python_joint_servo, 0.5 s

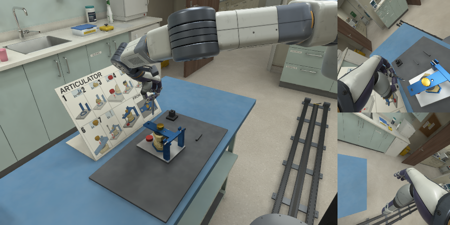R joints 106 15 -74 87 -111 98 -113, 582 2 538, 0 0 -100, 100 0 0, 96, tips 15 -12 123, 21 106 124, 4 106 125, -13 107 122, -28 104 102. L joints 86 87 -110 75 -43 61 89, 429 554 188, 0 0 -100, -52 86 0, 4, tips 17 -33 106, 18 -59 108, 7 -45 62, -10 -43 56, -22 -42 51. Torso joints 876. Base. Camera -317 792 630, 78 -32 -54, -38 -92 0
right.servo_j([1.851, 0.271, -1.288, 1.511, -1.936, 1.719, -1.979])
right.gripper.move(0.096)
right.move_thumb(0.015, -0.012, 0.123)
right.move_index(0.021, 0.106, 0.124)
right.move_middle(0.004, 0.106, 0.125)
right.move_ring(-0.013, 0.107, 0.122)
right.move_little(-0.028, 0.104, 0.102)
left.servo_j([1.499, 1.521, -1.918, 1.315, -0.750, 1.059, 1.557])
left.gripper.move(0.004)
left.move_thumb(0.017, -0.033, 0.106)
left.move_index(0.018, -0.059, 0.108)
left.move_middle(0.007, -0.045, 0.062)
left.move_ring(-0.010, -0.043, 0.056)
left.move_little(-0.022, -0.042, 0.051)
torso.move(0.876)
base.move(0.000, 0.000, 0.000)

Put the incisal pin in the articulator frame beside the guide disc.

right.servo_j([1.851, 0.271, -1.288, 1.510, -1.936, 1.719, -1.980])
left.servo_j([1.467, 1.545, -1.920, 1.239, -0.707, 1.121, 1.448])
left.gripper.move(0.000)
left.move_thumb(0.018, -0.039, 0.103)
left.move_index(0.020, -0.050, 0.103)
